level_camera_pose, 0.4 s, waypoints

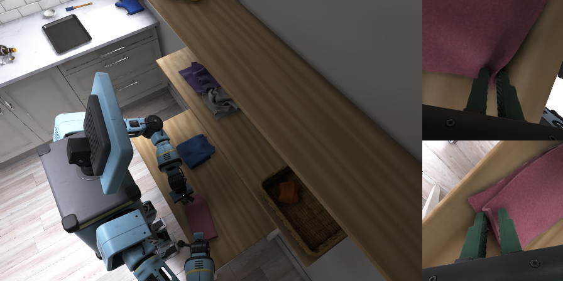R -73 1406 246, -4 93 37, -7 -37 93, 16. L -155 1420 446, 11 98 -16, -85 1 -53, 13. Base. Camera 2236, -1 87 50, 100 1 0
R482851312496593537493463593016 L461855362511598484415501447013 B500500500

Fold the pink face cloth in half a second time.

R482852312496593537493463592008 L462856362511598483415500447007
